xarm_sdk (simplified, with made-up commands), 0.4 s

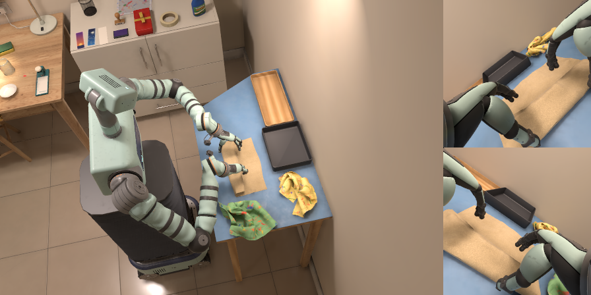R 440 -76 58, -3 23 -97, 100 -6 -4, 66, tips 13 0 104, 18 79 105, 3 79 105. L 444 44 57, -6 -21 -98, -100 6 4, 76, tips 13 5 104, 18 -83 105, 3 -84 105. Base. Camera 356 -901 1616, 3 53 -85, 98 -20 -9
right.set_servo_cartesian([440.2, -75.5, 57.8, -177.4, -13.0, 85.9])
right.set_gripper_position(695)
right.move_thumb(12.7, 0.1, 104.3)
right.move_index(17.9, 78.7, 105.3)
right.move_middle(3.3, 78.6, 105.2)
left.set_servo_cartesian([444.1, 44.3, 57.3, 177.4, -12.5, -92.9])
left.set_gripper_position(801)
left.move_thumb(12.7, 4.9, 104.3)
left.move_index(17.8, -83.5, 105.5)
left.move_middle(3.1, -83.9, 104.9)
base.move(0.0, 0.0, 0.0)

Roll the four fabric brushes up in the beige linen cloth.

right.set_servo_cartesian([434.5, -71.9, 31.7, -181.1, -13.1, 86.8])
right.set_gripper_position(694)
right.move_thumb(12.8, 0.2, 104.4)
right.move_index(17.8, 78.7, 105.8)
right.move_middle(3.2, 79.2, 104.9)
left.set_servo_cartesian([442.0, 38.5, 32.0, 181.2, -12.9, -93.7])
left.set_gripper_position(802)
left.move_thumb(12.9, 5.2, 104.2)
left.move_index(17.7, -83.4, 105.5)
left.move_middle(3.2, -84.3, 105.3)
base.move(0.0, -0.1, 0.0)
